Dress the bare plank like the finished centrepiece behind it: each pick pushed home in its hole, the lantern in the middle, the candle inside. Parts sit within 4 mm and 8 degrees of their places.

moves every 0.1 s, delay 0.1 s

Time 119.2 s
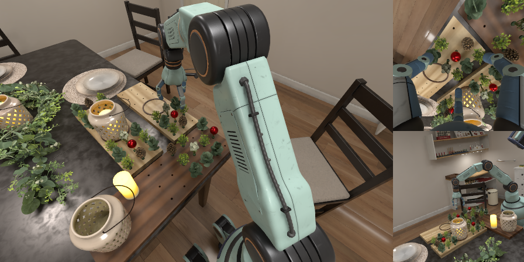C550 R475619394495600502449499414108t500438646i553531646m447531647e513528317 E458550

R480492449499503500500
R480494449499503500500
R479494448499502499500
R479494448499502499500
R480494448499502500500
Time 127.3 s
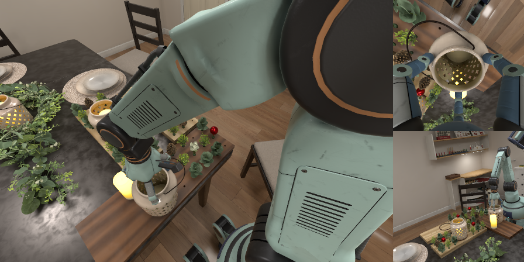C550 R467626307500600500434500425103t500440646i551530646m448530646e529509279 E458550

Rt500498500i502501500
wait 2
R500499500
R500497500
R500494500
R500486500501503500500
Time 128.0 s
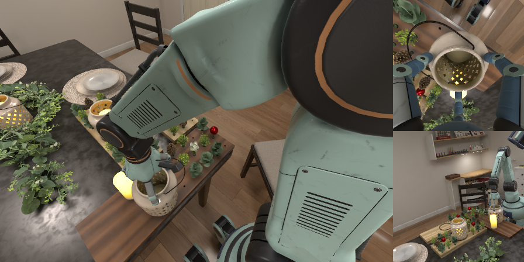C550 R468625307500600500434500425107t500438647i553531646m447531646e530508278 E458550

R499479500501507500500
R497474499502512500500
R493472499503516500500t500508500i494497500m505497500
R488473498503518500500t500514500i489494500m511494500
R483476497503518500500i489494500m511494500
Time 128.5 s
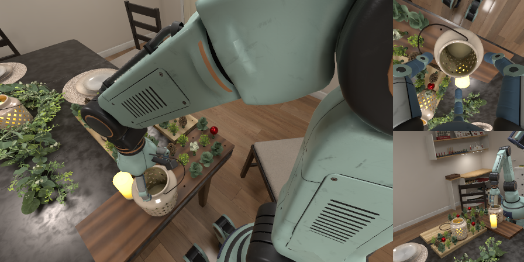C550 R465612307500600504420502440101t500442647i551529646m449529646e535507276 E458550

R478480496503518500500i489494500m511494500
R475483495503519500500i490494500m510494500
R474487495503519501500t500502500i491494500m509494500
R472490494503518501500t500510500i496497500m504497500
R471493494503518502500t500507500i499500500m501500500
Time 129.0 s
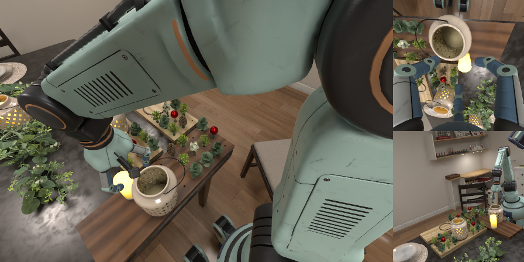C550 R453602304502600509404504472070t500453647i536520647m465520647e528509278 E458550

R470496495504518502500t500509499i489494498m511494498
R470498495504518502500t500503500i498499500m502499500
R469499494503518502500t500510498i488493497m512493497
R470499494503518502500t500500501i503502501m497502501
R471500494504518503500
